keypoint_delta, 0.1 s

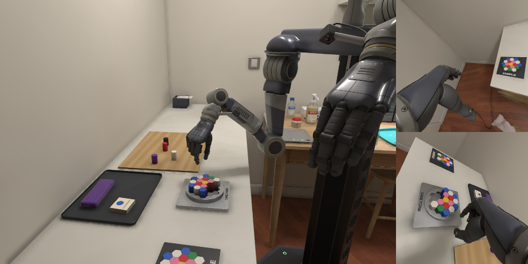R 10 425 878, -1 100 -1, -62 -1 -79, 19, tips 15 23 124, 15 71 126, 6 44 74, -10 40 66, -21 39 59. L 214 169 373, 0 100 0, 79 0 62, 96, tips 15 12 123, 21 -106 124, 4 -106 125, -13 -107 122, -28 -104 102. Base. Camera 522, 0 34 94, 100 1 0

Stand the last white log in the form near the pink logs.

R487500520500501494498501508t500500500i500500500m500499500r500500499l500500500 L500500500500500500500500500 B500500500
